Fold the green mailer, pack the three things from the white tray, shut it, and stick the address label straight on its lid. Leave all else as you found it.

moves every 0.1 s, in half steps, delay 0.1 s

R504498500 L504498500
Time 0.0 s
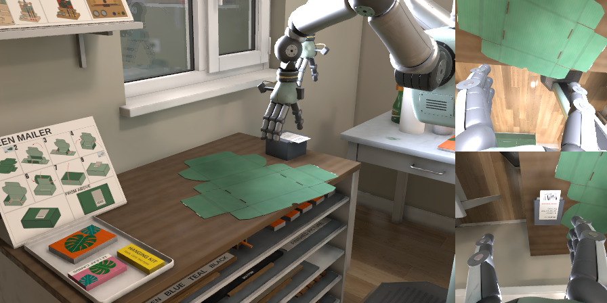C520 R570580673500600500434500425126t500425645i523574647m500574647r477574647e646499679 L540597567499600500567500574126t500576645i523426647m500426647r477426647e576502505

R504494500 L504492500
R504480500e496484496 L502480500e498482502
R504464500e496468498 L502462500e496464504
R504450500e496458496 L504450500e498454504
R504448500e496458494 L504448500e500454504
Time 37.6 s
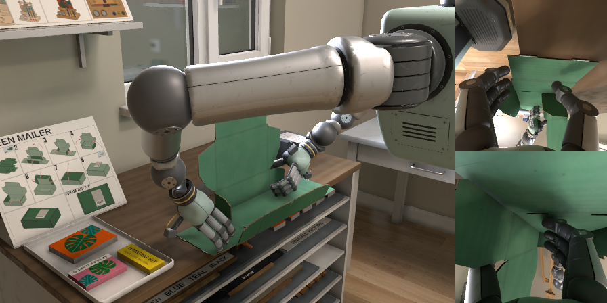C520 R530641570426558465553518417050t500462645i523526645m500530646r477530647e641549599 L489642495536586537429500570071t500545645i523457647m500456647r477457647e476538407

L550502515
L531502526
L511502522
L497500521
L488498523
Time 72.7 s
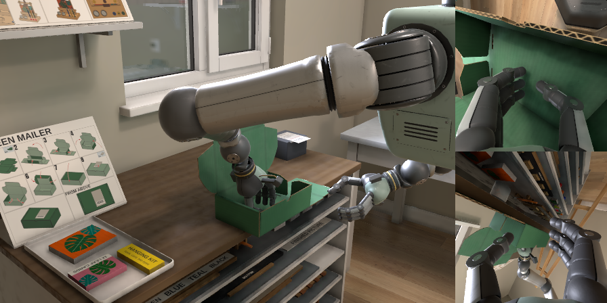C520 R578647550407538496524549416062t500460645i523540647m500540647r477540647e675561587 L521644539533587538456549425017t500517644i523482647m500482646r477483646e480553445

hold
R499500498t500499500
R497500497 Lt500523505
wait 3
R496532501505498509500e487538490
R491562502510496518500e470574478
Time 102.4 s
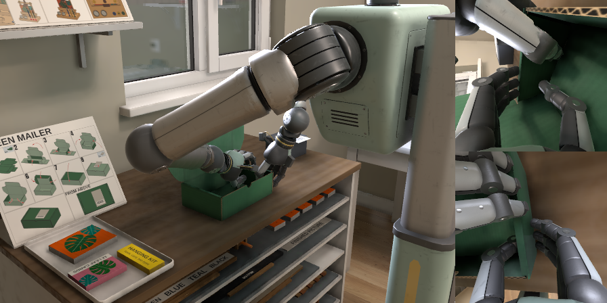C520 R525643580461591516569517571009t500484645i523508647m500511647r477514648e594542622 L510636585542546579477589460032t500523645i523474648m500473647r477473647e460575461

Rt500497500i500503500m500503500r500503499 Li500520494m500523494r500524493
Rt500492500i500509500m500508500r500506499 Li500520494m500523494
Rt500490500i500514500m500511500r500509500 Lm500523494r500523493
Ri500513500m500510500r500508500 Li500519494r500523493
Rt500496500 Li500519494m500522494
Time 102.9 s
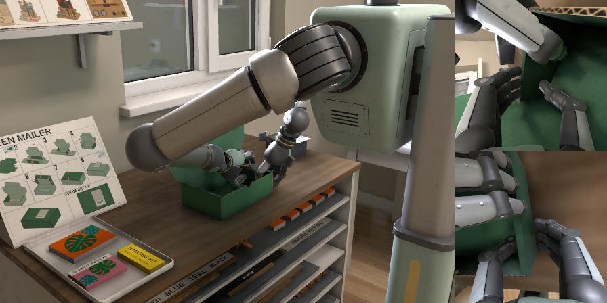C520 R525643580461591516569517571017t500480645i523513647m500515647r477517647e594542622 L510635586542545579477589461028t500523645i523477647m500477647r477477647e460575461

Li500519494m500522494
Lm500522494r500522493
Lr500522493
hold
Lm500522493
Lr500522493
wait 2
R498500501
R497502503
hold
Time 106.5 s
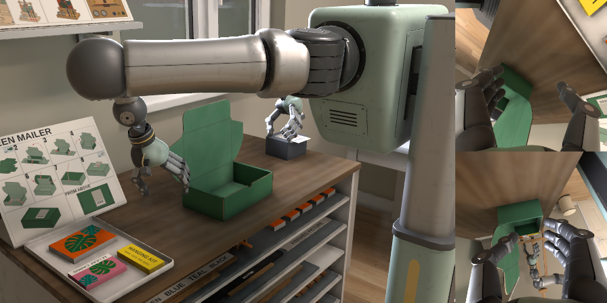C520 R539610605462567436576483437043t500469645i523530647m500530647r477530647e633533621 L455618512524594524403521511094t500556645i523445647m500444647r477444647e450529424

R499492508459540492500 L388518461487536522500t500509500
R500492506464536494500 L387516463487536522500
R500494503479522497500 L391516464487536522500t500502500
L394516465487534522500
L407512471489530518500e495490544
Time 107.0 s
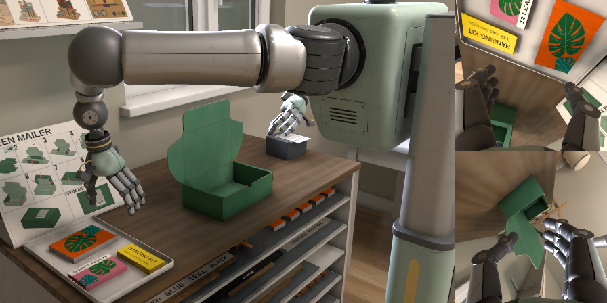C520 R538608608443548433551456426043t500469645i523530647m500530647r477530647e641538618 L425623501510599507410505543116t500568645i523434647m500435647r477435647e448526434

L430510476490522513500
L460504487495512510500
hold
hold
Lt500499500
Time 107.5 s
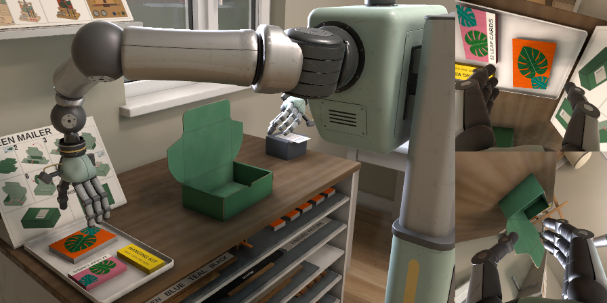C520 R537608608443547433550456426043t500469645i523530647m500530647r477530647e642539618 L409626496500600500418500557116t500568645i523434647m500435647r477435647e448525440

hold
hold
R502500496
hold
R502498496
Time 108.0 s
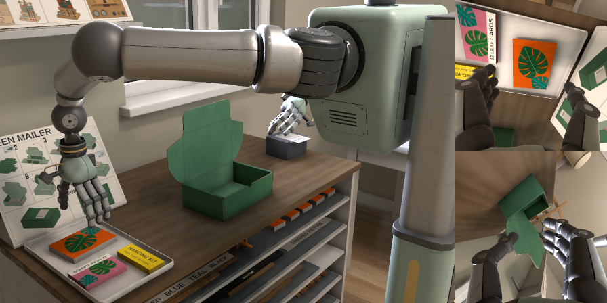C520 R538608608443547433551456426043t500469645i523530647m500530647r477530647e642539618 L409626496500600500418500557115t500567645i523434647m500435647r477435647e448525440

hold
hold
L499522496500502500500
L498546494500504500500
L496558495
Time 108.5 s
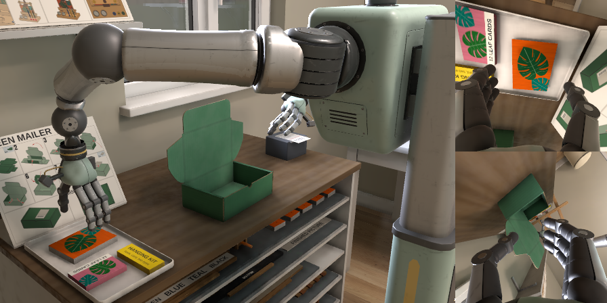C520 R538608607443547433551456426043t500469645i523530647m500530647r477530647e642539618 L409629495500600500418500558115t500567645i523434647m500435647r477435647e447526440

L496556495500502500500
L499548496
L500536497
L502532499
L502528499
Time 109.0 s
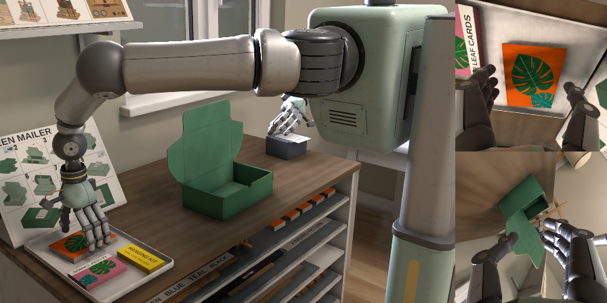C520 R538608607443547433551456426043t500469645i523530647m500530647r477530647e642539618 L408643495500600500419500559115t500567645i523434647m500435647r477435647e447533444

L502516499
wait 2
Lt500499500i500501500m500501500r500501500
Li500500499m500499500
Lt500495501i500502500m500502500r500503500
Lt500498500i500502500r500501500
Lt500497500m500501500r500501500
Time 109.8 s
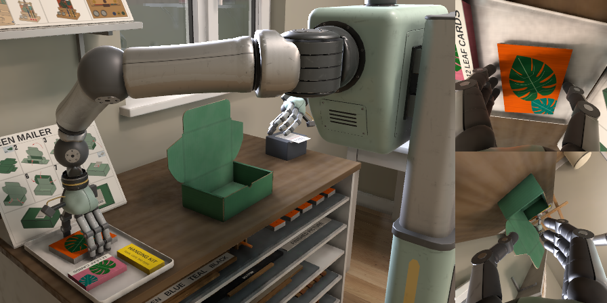C520 R538608607443547433551456426043t500469645i523530647m500530647r477530647e642539618 L408646495500600500419500559112t500565646i523435647m500435647r477436647e447535445

Lt500492501i500505501m500504501r500504501
Lt500500499i500503500m500502500r500502500
Lt500498499i500505499m500505499r500505499
Lt500496499i500507499m500507499r500507499
Lt500492500i500509500m500509500r500509500
Lt500491500i500510500m500510500r500510500
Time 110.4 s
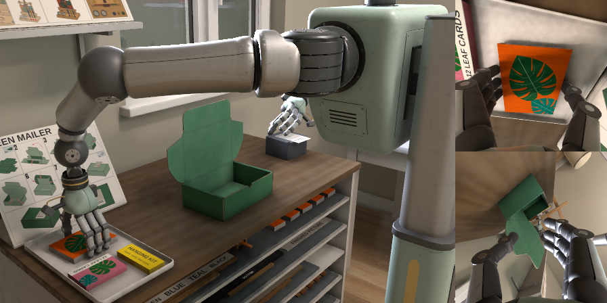C520 R538608607443547433551456426043t500469645i523530647m500530647r477530647e642539618 L408646495500600500419500559099t500560645i523443646m500443647r477443646e447535445

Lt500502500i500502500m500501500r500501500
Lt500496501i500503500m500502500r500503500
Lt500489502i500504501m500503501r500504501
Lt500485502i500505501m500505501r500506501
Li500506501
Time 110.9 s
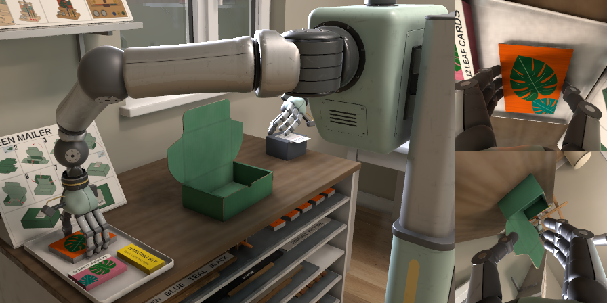C520 R538608607443547433551456426043t500469645i523530647m500530647r477530647e642539618 L408646495500600500419500559096t500559645i523446646m500445647r477446646e447535445

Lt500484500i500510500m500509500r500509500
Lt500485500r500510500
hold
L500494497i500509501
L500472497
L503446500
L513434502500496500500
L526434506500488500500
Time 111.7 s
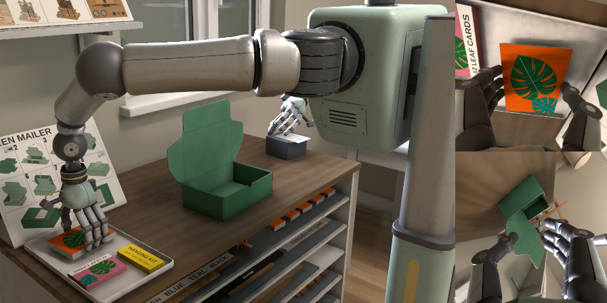C520 R538608607443547433551456426043t500469645i523530647m500530647r477530647e642539618 L408640495500600500419500559095t500559645i523446647m500447647r477447646e447532443

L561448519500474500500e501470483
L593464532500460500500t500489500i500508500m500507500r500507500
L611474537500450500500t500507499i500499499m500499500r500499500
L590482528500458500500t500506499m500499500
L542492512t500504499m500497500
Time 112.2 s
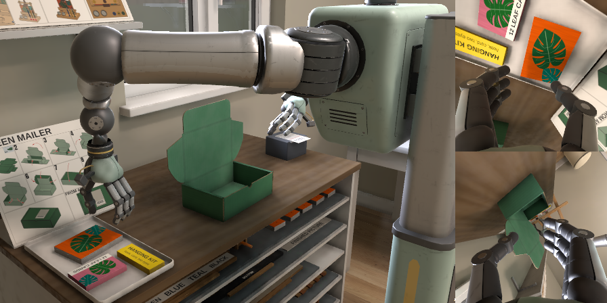C520 R538608607443547433551456426043t500469645i523530647m500530647r477530647e642538618 L426628501500600500406500534071t500544646i523457647m500456647r477457647e448526438

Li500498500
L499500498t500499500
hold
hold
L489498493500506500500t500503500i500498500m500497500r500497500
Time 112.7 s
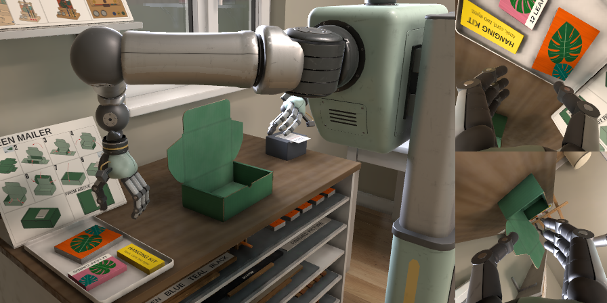C520 R538608607443547433551456426043t500469645i523530647m500530647r477530647e642538618 L431627503500600500403500526078t500549645i523453647m500453647r477454647e448527438

L476496487500512500500t500502500i500499500m500498500r500498500
L471496485500514500500t500505500i500495500m500495500r500495500
L471498485500514500500t500501500i500499500m500499500r500498500
L471498485500514500500t500504500i500496500m500496500r500496500
L471498485500514500500t500501500i500499500m500499500r500499500
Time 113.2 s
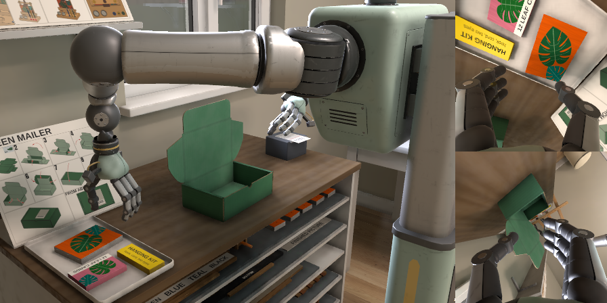C520 R538608607443547433551456426043t500469645i523530647m500530647r477530647e642538618 L425626501500600500406500535084t500552645i523450647m500450647r477450647e448526437

L471498485500514500500t500504500i500496500m500496500r500496500
L473498486500514500500t500501500i500499500m500499500r500499500
L473496486500514500500t500504500i500496500m500496500r500496500
L473496486501514502500t500501500i500499500m500499500r500499500
L471496485501514502500t500505500i500496500m500496500r500496500
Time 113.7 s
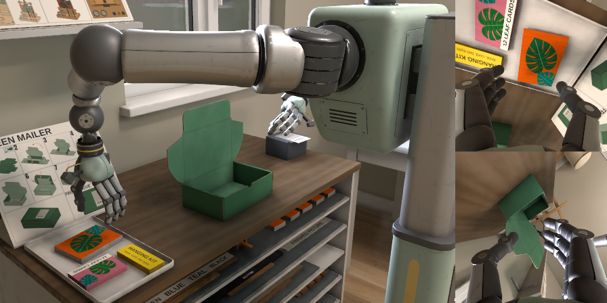C520 R538608607443547433551456426043t500469645i523530647m500530647r477530647e642538618 L417626497500600500412500547089t500554645i523447647m500447647r477447647e448526437

L474496485500512500500t500507500i500493500m500494500r500493500
L485498492500508500500t500510500i500490500m500490500r500490500
Lt500509500i500491500r500491500
L502498499
hold
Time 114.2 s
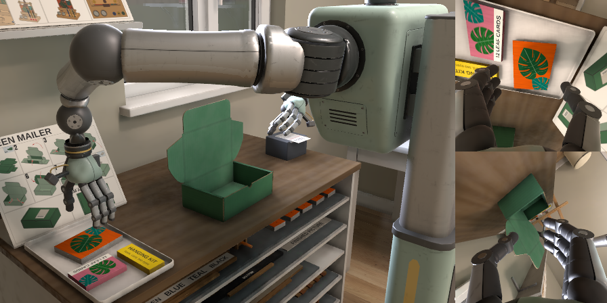C520 R538608607443547433551456426043t500469645i523530647m500530647r477530647e642538618 L412626495500600500416500555108t500563645i523437647m500437647r477437647e448525437

hold
hold
L500524500t500501500m500499500
L501550502t500501500i500499500m500498500r500499500
L501564502t500501500
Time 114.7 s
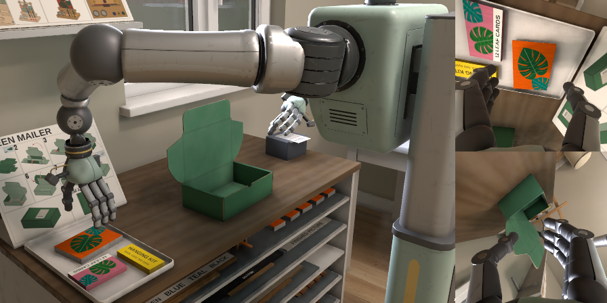C520 R538608607443547433551456426043t500469645i523530647m500530647r477530647e642538618 L412628495500600500416500555113t500566645i523435647m500436647r477435647e448526437

L500562503
L501552502
L502538499
L502532499e498510520
L502528499e498510520
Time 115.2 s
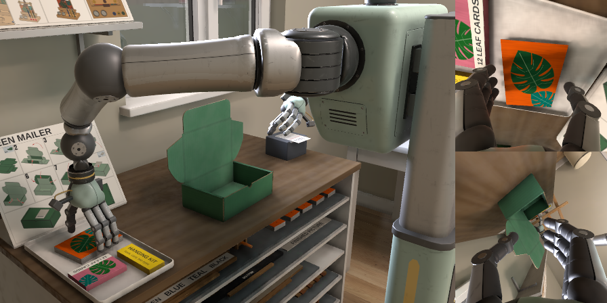C520 R538608607443547433551456426043t500469645i523530647m500530647r477530647e642538618 L412643496500600500416500555116t500568645i523434647m500434647r477434647e447534442

L502516499e499512511
hold
Lt500497500i500503500m500503500r500503500
Lt500496501i500501500m500501500r500501500
Lt500490502i500504501m500504501r500504501
Lt500484503i500507502m500507502r500507502
Lt500484503r500508502
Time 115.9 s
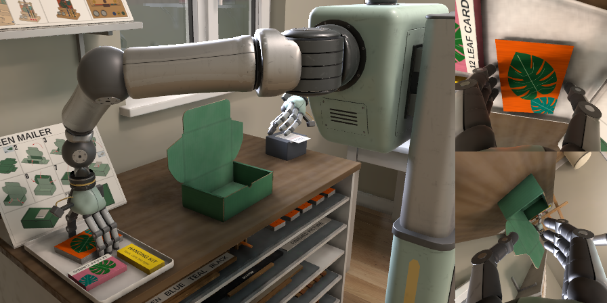C520 R538608607443547433551456426043t500469645i523530647m500530647r477530647e642538618 L412646496500600500416500555116t500567645i523434647m500434647r477433646e447535444

Lt500486502
L502508496t500489501i500505501m500505501
Lt500490501r500505501
Lm500505501
Lt500491500i500505500r500505500
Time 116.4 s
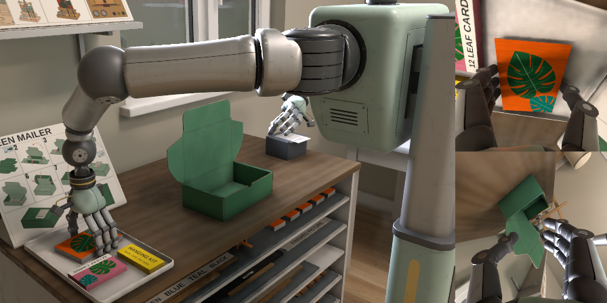C520 R538608607443547433551456426043t500469645i523530647m500530647r477530647e641538618 L412646496499600501416499555102t500558647i523439648m500438648r477438648e447535443

Li500505500m500505500r500506500
L503506495t500491500i500505500m500506500
L503482495
L505456496t500490500i500506500m500506500r500506500
L510434502500496500500t500490500
L525434505500490500500i500507500
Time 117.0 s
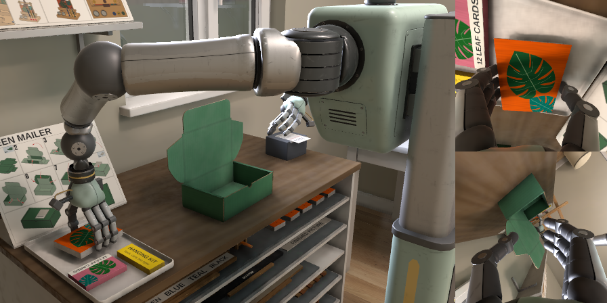C520 R537608607443547433551456426043t500469645i523530647m500530647r477530647e642538618 L412640496500600500416500554096t500555646i523442647m500441647r477441647e447533442

L555446516500474500500t500488500m500506501r500507501
L586460530500460500500i500507501
L605470537500450500500e501492502
L612476539500446500500
L615476539499446498500
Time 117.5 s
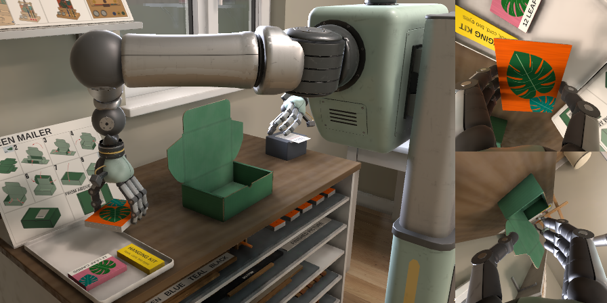C520 R538608607443547433551456426043t500469645i523530647m500530647r477530647e642538618 L429629502499600500404499529095t500555646i523442647m500442647r477442647e448528437

L613478537499446498500e497486537
L612478542500446500500e499476554
L611478547500446500500e500470568
L603484557502450499500e505478583
L597488570502452499500e509488597
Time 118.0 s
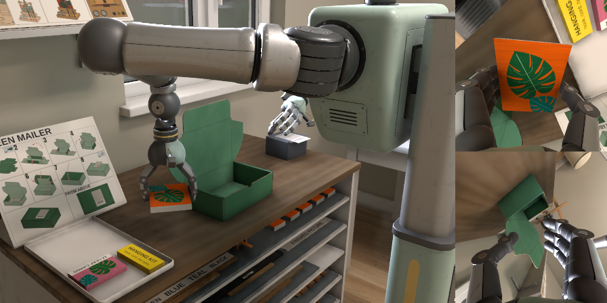C520 R538608607443547433551456426043t500469645i523530647m500530647r477530647e642538618 L460623514499600500402499480095t500555646i523442647m500442647r477442647e447523448

L586494582500456500500e519484615
L575498591500460500500e527490619
L567500598502464499500e534504611
L564502600502466499500e545492611
L563502599501466502500e553496612
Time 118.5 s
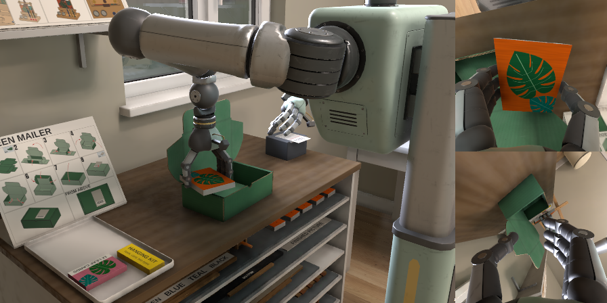C520 R538608608443547433551456426043t500469645i523530647m500530647r477530647e642539618 L484622540500600500419500441095t500555646i523442647m500442647r477442647e453521478

L562502597501466502500e558506603
L554502582502472499500
L540500563503480500500
L520498533503490500500
hold
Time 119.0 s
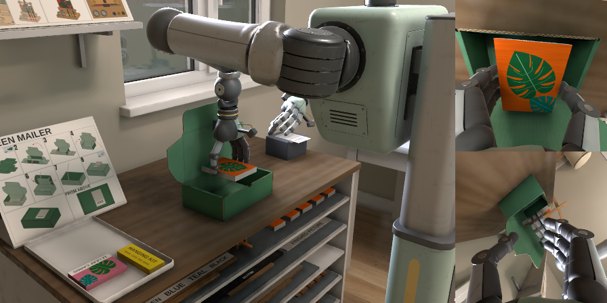C520 R538608608443547433551456426043t500469645i523530647m500530647r477530647e642539618 L498623563500600499437499422095t500555646i523442647m500442647r477442647e467522502

hold
hold
hold
hold
L502524499
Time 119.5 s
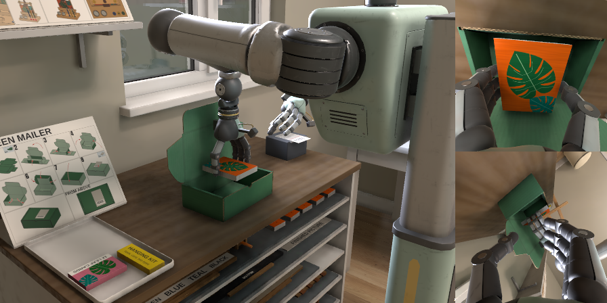C520 R538608607443547433551456426043t500469645i523530647m500530647r477530647e642539618 L498623563500600500437500422095t500555646i523442647m500442647r477442647e468522503

L500552497500498500500
L499566498
L499568498
L500562497
L500552497
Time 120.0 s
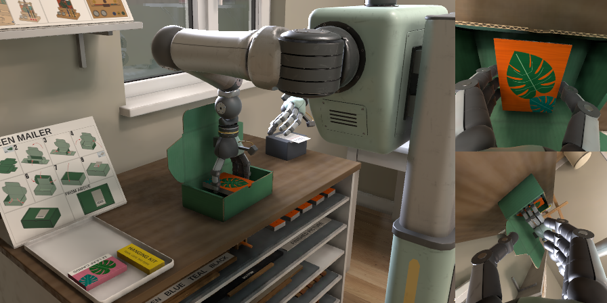C520 R538608607443547433551456426043t500469645i523530647m500530647r477530647e642539618 L498638563500600499438500422095t500555646i523442647m500442647r477442647e469531505

L499536498e508520506
L499528498t500491500i500506500m500505500r500505500e508516506
L499514498t500497500i500502500m500502500r500502500e505506503
Lt500501500i500499500m500499500r500499500e504502505
hold
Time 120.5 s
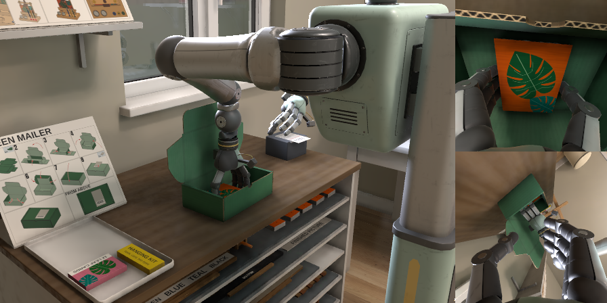C520 R538608607443547433551456426043t500469645i523530647m500530647r477530647e642538618 L498646564500600500438500422097t500556645i523442647m500441647r477442647e470537506

Li500499500m500499500r500499500
Lt500501500i500499500m500499500r500499500
Lt500503500i500497500m500497500r500497500
Lt500508500i500494500m500493500r500495500
Lt500508500i500493500m500492500
